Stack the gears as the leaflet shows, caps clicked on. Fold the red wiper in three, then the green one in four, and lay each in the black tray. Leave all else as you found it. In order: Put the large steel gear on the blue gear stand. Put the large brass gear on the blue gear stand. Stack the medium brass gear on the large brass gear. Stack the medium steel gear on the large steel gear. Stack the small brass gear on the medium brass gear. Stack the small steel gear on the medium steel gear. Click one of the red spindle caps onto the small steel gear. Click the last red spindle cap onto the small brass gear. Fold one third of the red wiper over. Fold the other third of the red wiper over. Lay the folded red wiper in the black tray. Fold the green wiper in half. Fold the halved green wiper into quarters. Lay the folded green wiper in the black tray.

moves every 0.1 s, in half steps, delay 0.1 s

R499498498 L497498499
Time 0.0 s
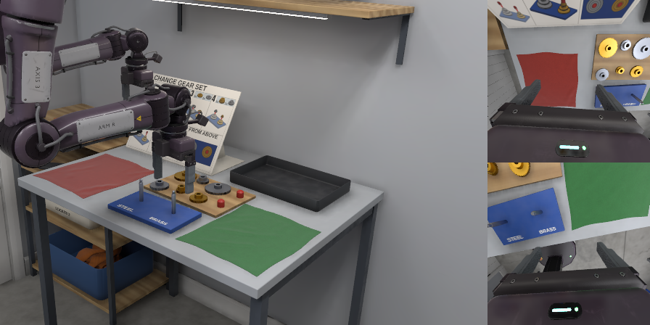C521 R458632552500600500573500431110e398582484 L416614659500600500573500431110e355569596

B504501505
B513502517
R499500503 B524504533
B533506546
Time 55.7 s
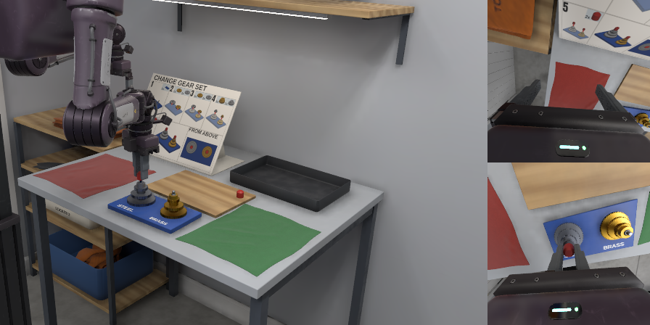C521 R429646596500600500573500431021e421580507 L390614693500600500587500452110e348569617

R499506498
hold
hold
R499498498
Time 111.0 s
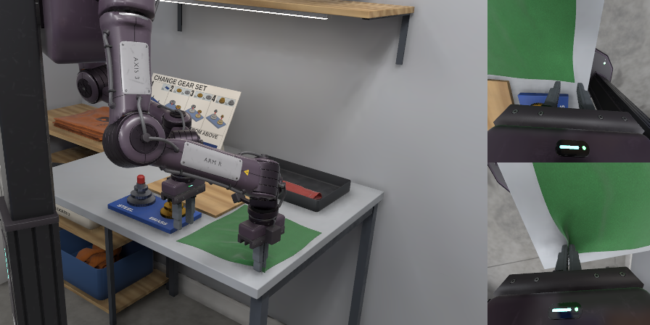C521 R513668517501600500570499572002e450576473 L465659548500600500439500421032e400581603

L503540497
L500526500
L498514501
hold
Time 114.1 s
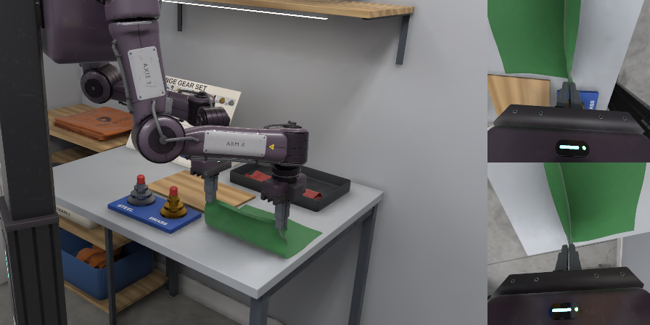C521 R527648535500600500570500572002e459580494 L482647568500600500439500421002e404580601

R550502571 L552504571
R550514570 L550514570
R546530565 L546528566
R544542559 L542542560
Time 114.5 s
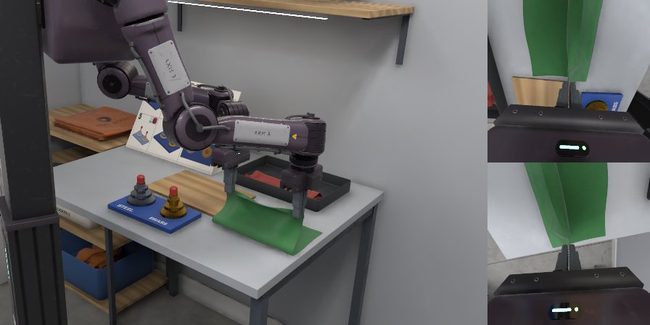C521 R539649550500600500569500572002e473576502 L494648583500600500439500421002e414577606

R536556549 L536556549
R528564537 L526564540
R515554520 L515554524
R507536508 L506536513
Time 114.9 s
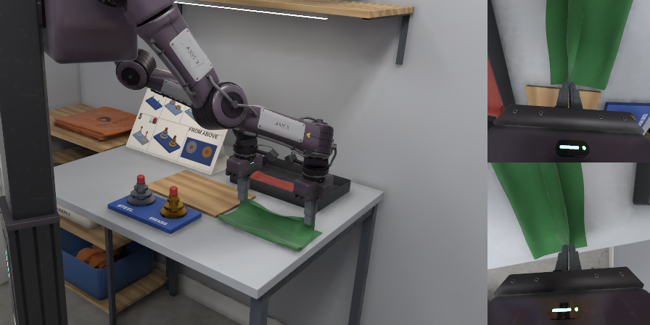C521 R548662562499600500570501572002e488566514 L504662595499600500439500421002e427570612

R499518503 L499516503
L496502499
R493498498
hold
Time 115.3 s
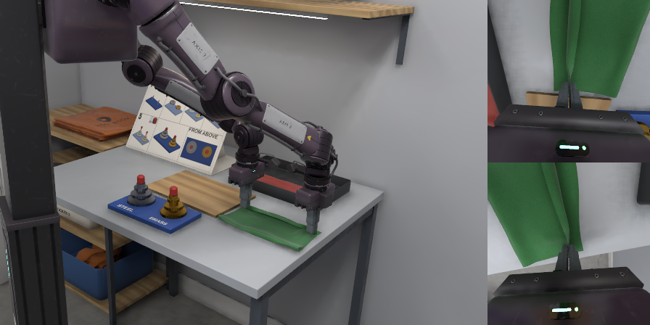C521 R549666563501600500570499572002e489565517 L504666596500600500439500421002e428569611

hold
hold
hold
R496496499500500500532 L496498499500500500532
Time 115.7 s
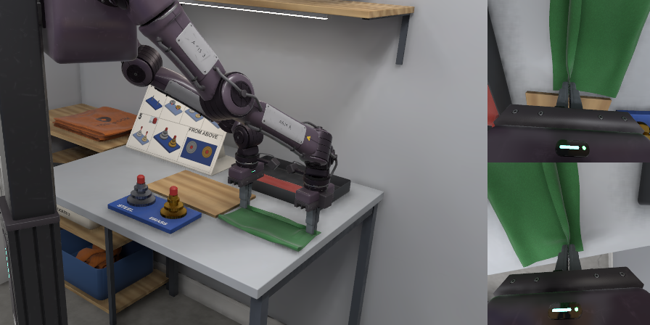C521 R549666563500600500569500572002e489565517 L504666596500600500439500421002e428569611

hold
hold
R496498499
L498498501
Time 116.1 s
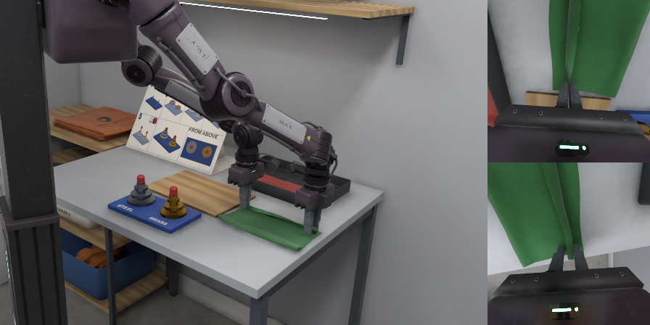C521 R549666563500600500569500572026e489565517 L504666596500600500439500421002e428569611

hold
hold
hold
hold
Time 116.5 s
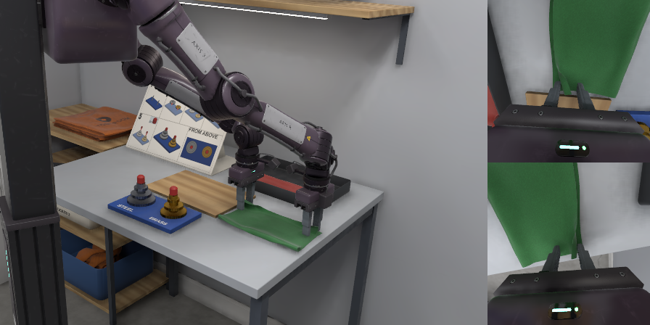C521 R549666563500600500569500572034e489565517 L504666596500600500439500421034e428569611

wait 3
R496494499
L496496501
R496492499 L496492501
R496482499 L496482501
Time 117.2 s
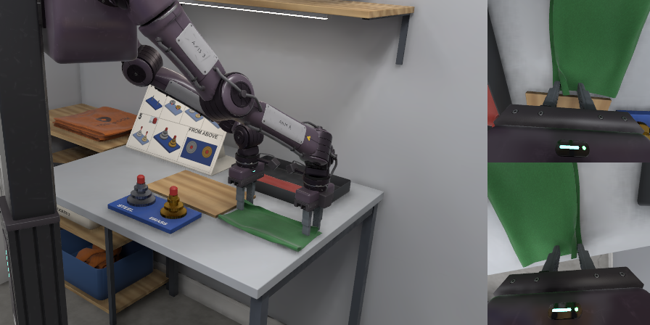C521 R549666563500600500569500572034e489565516 L504665596500600500439500421034e428569611

R497472499500504500500 L496470499
R494462496500518500500 L489444500498498501500
R491458493500532500500e473522484 L479424501498494501500
R490470491500544500500 L449434507500484500500
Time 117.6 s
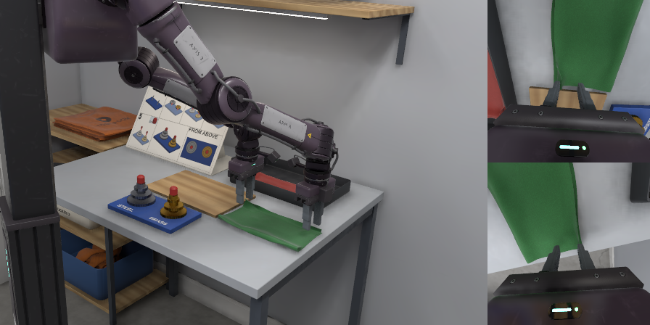C521 R549661562500600500574500568034e487567513 L504658596500600500440500420034e424571612

R489486491500550500500 L420456513500476500500
R489494491500550500500 L404474516500470500500
R489496491501550502500 L400484516500468500500
R490496491501550502500 L399488514501468502500
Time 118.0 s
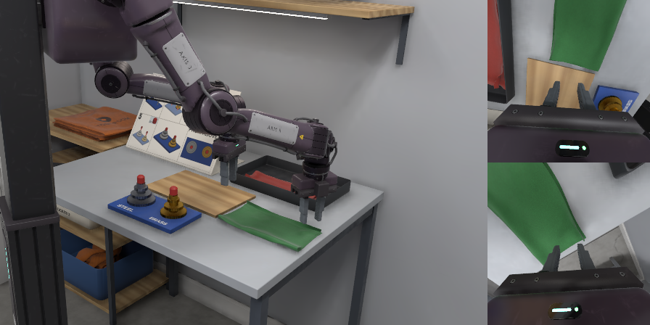C521 R547657560500600500593500537034e480572511 L489647598501600500454500411034e406579609

R490496491498550501500 L399488514501468502500
R492498490498550501500 L399488514501468502500
R490496491500550500500 L398490512500468500500
R490496489500552500500 L398490512500468500500
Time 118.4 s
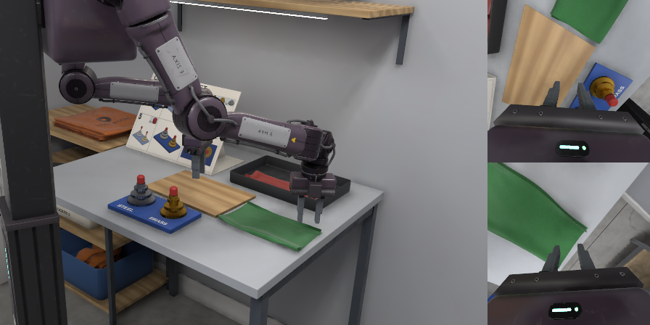C521 R545657558499600500600501499034e475574511 L467644602501600500477500403034e383582603

R490496491501550502500 L399488514499468503500
R490496491501550502500 L403488515499470503500
R492498490500548500500 L411490512500472500500
R493498492500540500500 L433492508500480500500
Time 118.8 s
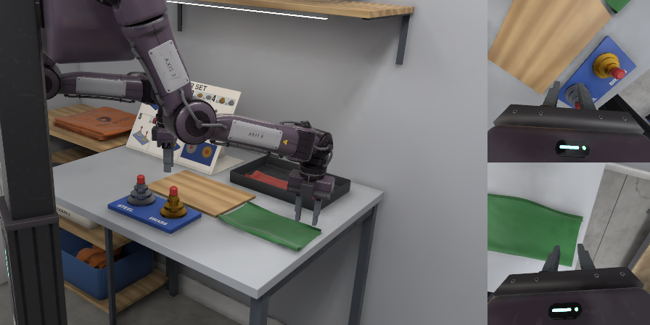C521 R543656556498600501590502456034e469577512 L443641605501600500503500400034e357576597

R495496493500532500500 L459494504500488500500
R499498496498518501500 L482498502501494502500
R499500498 L494500500501498502500
hold
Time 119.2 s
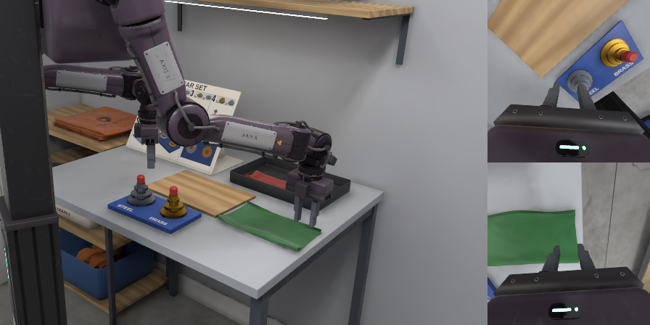C521 R543656555498600501579502439034e467577512 L435641606500600500512500401034e352574596

hold
hold
hold
hold
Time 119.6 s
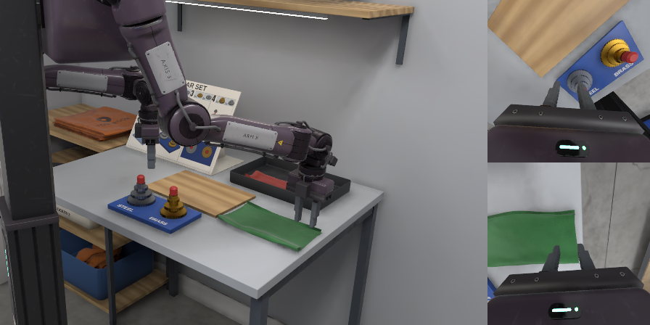C521 R543656555498600501579502439034e467577512 L435641606500600500512500401034e352574596

R499500496 L497500499
hold
hold
hold
R499512498
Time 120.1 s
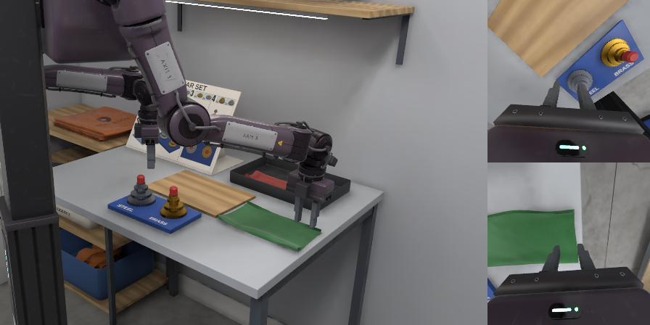C521 R543656554498600501580502439034e467577512 L435641606500600500512500401034e352574596

R501528497502498499500
R504542499502496499500 L499500498
R504548499500496500500
R501540497
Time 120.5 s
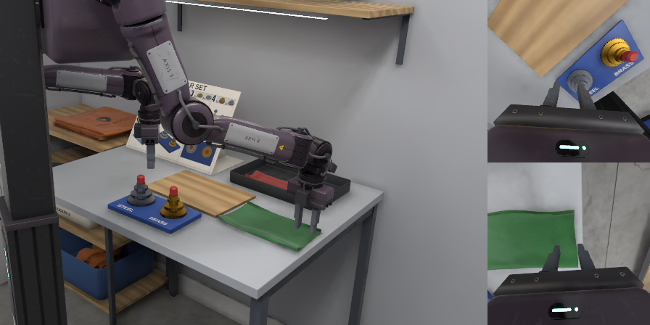C521 R543662554498600502580503441034e470576513 L435641606500600500512500401034e352574596

R499526498
R497512499
hold
hold
